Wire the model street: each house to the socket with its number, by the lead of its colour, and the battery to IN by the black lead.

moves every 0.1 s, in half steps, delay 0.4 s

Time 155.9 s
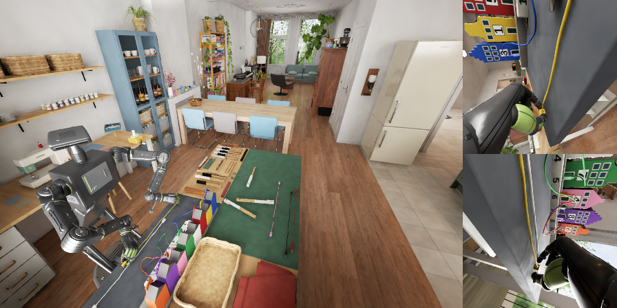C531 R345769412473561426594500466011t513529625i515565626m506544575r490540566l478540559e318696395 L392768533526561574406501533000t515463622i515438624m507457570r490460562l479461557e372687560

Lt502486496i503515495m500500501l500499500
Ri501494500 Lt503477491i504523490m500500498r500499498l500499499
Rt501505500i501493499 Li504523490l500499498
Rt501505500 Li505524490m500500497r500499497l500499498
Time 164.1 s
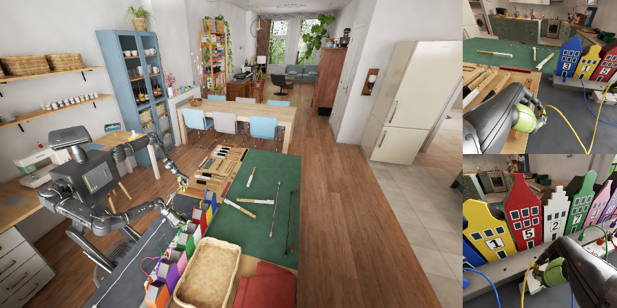C531 R422757469550580533553502415001t514535625i516557626m507545563r490543556l478542551e330705423 L406747543507579439401500488000t515463623i516440625m507455563r490457556l478458551e331675620

R494520499t503526490i503474488
Rt502528488i500472486
R498518497t503530486i503469484 L499498498
hold
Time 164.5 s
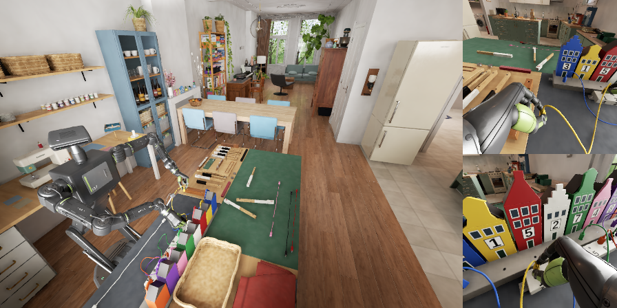C531 R422758469551579533553502415001t515535625i518557626m507545563r490543556l478542551e329705423 L406747543507579439401500488000t515463623i516440625m507455563r490457556l478458551e331675619

R498512497t504530487
R498504497
R498502497e504492502
R498502497
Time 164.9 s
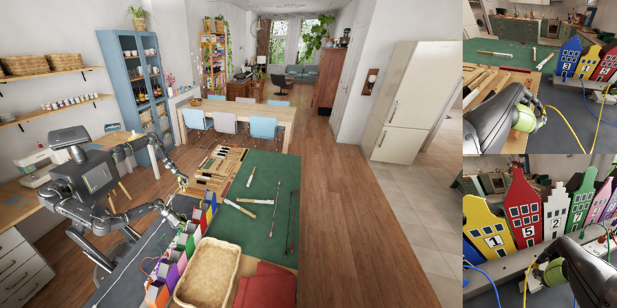C531 R422759470551579534553502415000t514536624i517557626m507545563r490543556l478542551e329706424 L406747543507579439401500488000t515463623i516440625m507455563r490457556l478458551e332675619

hold
hold
Rt504527489i505473487m500500501r500500501
Rt503515495i502486494m500498503r500500503l500500502
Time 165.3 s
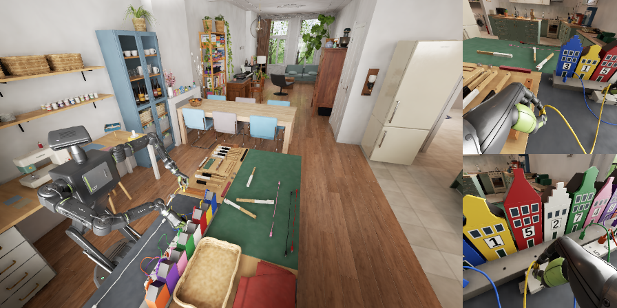C531 R422758470551579534553502415000t514536624i516557626m507545563r490543556l478542551e329705423 L406747543507579439401500488000t515463623i516440625m507455563r490457556l478458551e331675619

Rt502500499i500502498m500500506r500499505l501497505
R496504495t501494500i499507499m500499506r500498505l501497507
Rt501494500i499507500
Rt501494500i499506500m500500502r500500502l500500504
Rt500498500i499502500m499500502r500500502l500500502
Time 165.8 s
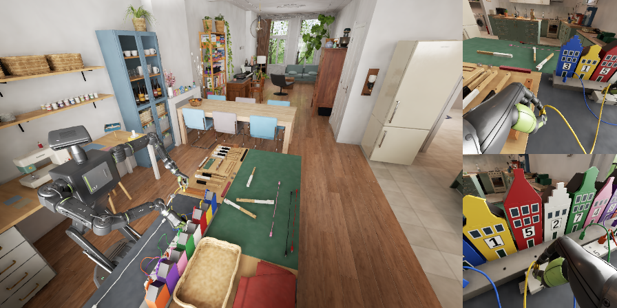C531 R422758470551579534553502415000t514535624i516557626m507544564r490543557l478542552e330705423 L406747543507579439401500488000t515463623i516440625m507455563r490457556l478458551e331675619

Rm499500502r500500502
Rt500501500i500499500m500500502r500500502
Rm500500502r500500502
Rm500500502
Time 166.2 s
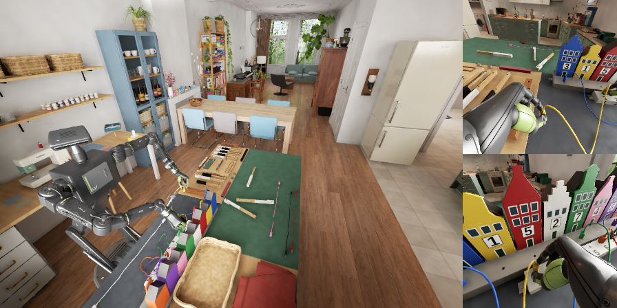C531 R422759469550580533553502415010t515529624i515564625m507543570r490541562l479539559e329705423 L406747543507579439401500488000t515463623i516440625m507455563r490457556l478458551e331675620

Rm500500502r500499501
R497492500
R500486500
R500480500
R500474503
R500478503
R500488500
